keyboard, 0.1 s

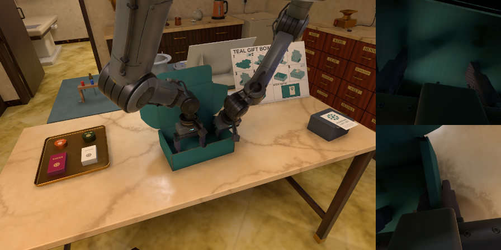R 115 574 770, -17 88 45, 93 0 36, 14. L -16 587 692, 0 100 0, 93 0 37, 93. Base. Camera 1402, -2 57 82, 100 4 0

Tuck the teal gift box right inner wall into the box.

R> f1 x4
